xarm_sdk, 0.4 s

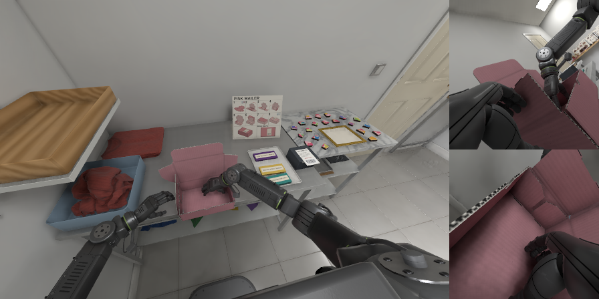R 500 -46 852, 15 -2 -99, 14 99 1, 81, tips 11 -6 104, 17 88 104, 3 88 104, -11 86 102, -23 84 88. L 440 150 936, 37 -60 -71, -38 60 -71, 61, tips 13 -3 104, 18 -77 105, 4 -76 105, -11 -77 102, -23 -75 92. Base. Camera 128 -16 1522, 69 -15 -70, -21 -98 0
right.set_servo_cartesian([499.8, -46.1, 852.2, 179.7, 8.4, 172.1])
right.set_gripper_position(850)
right.move_thumb(11.0, -6.2, 104.4)
right.move_index(17.4, 88.4, 103.7)
right.move_middle(2.8, 87.8, 103.9)
right.move_ring(-11.0, 86.1, 102.2)
right.move_little(-23.5, 83.9, 88.0)
left.set_servo_cartesian([439.8, 150.2, 935.7, -135.1, -0.1, -147.9])
left.set_gripper_position(639)
left.move_thumb(12.7, -3.1, 104.1)
left.move_index(17.8, -76.8, 105.1)
left.move_middle(3.7, -75.7, 105.1)
left.move_ring(-10.6, -76.7, 101.8)
left.move_little(-22.5, -75.2, 91.6)
base.move(0.0, 0.0, 0.0)

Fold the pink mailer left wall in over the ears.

right.set_servo_cartesian([499.6, -47.5, 841.4, 180.1, 8.0, 172.2])
right.set_gripper_position(705)
right.move_thumb(13.0, 10.4, 107.0)
right.move_index(17.5, 85.5, 105.0)
right.move_middle(3.7, 80.8, 105.6)
right.move_ring(-11.0, 86.2, 102.2)
right.move_little(-23.7, 85.0, 87.2)
left.set_servo_cartesian([446.7, 146.0, 927.8, -136.2, 0.2, -150.4])
left.set_gripper_position(618)
left.move_thumb(12.7, -4.1, 104.1)
left.move_index(17.7, -74.1, 105.1)
left.move_middle(3.7, -74.7, 105.1)
left.move_ring(-10.6, -74.7, 101.8)
left.move_little(-23.6, -76.4, 91.5)
base.move(0.0, -0.1, 0.0)
